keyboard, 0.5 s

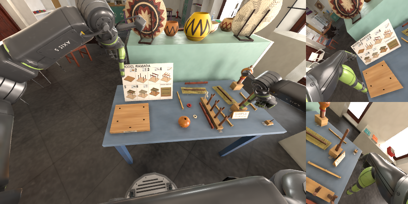R 553 444 367, 0 100 0, 99 0 15, 72, tips 15 -12 123, 16 106 124, 6 43 75, -10 40 66, -21 39 60. L -132 231 419, 0 100 0, 14 0 -99, 96, tips 15 12 123, 21 -106 124, 4 -106 125, -13 -107 122, -28 -104 102. Base. Head -8 48. Camera 1422, 0 74 67, 100 0 0

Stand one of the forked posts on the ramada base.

R> a1 r1 x1 L> a1 B 45 105 -3.9
